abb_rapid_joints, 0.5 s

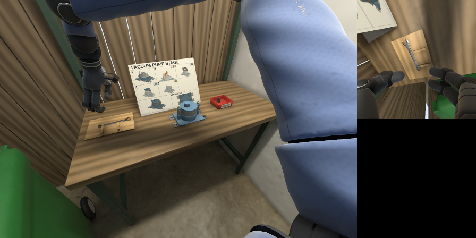R joints 125 8 -101 103 -67 19 25, 690 205 171, 22 18 -96, -95 27 -16, 53, tips 0 -39 163, 15 37 164, -15 37 164. Torso joints 498. Base. Head -13 39. Camera 139 -22 475, 76 -17 -63, -22 -98 0
MoveAbsJ [125.2,8.3,-101.0,103.1,-66.9,18.5,24.5], vmax, fine, tool0;
g_MoveTo 52.9;
Set_thumb [0.0,-38.5,162.8];
Set_index [15.2,36.6,164.1];
Set_middle [-15.2,37.2,163.7];
Set_torso [498.2];
Set_base [0.0,0.0,0.0];
Set_head [-12.8,39.0];

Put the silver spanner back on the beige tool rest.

MoveAbsJ [125.7,9.0,-100.1,104.6,-67.2,17.1,27.9], vmax, fine, tool0;
g_MoveTo 53.1;
Set_thumb [0.0,-38.6,162.5];
Set_index [15.2,36.9,164.2];
Set_middle [-15.2,37.3,164.2];
